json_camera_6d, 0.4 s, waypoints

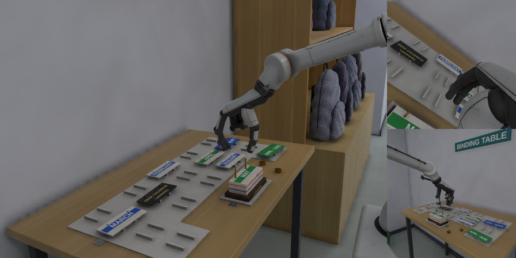R 143 54 1182, 4 96 28, -87 -10 48, 64, tips 21 24 177, 34 109 178, 9 109 178, -14 57 88, -31 55 80. Base. Camera 542, -5 -95 -30
{"arm": {"position": [0.143, 0.054, 1.182], "rotation": [-0.494, 0.265, -0.828, -0.868, -0.105, 0.485], "gripper": 0.064, "thumb": [0.021, 0.024, 0.177], "index": [0.034, 0.109, 0.178], "middle": [0.009, 0.109, 0.178], "ring": [-0.014, 0.057, 0.088], "little": [-0.031, 0.055, 0.080]}, "base": [0.000, 0.000, 0.000]}

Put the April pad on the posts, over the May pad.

{"arm": {"position": [0.090, 0.036, 1.316], "rotation": [-0.503, 0.269, -0.822, -0.864, -0.114, 0.491], "gripper": 0.064, "thumb": [0.021, 0.024, 0.177], "index": [0.034, 0.109, 0.178], "middle": [0.009, 0.110, 0.178], "ring": [-0.014, 0.057, 0.093], "little": [-0.030, 0.055, 0.084]}, "base": [0.000, 0.000, 0.000]}
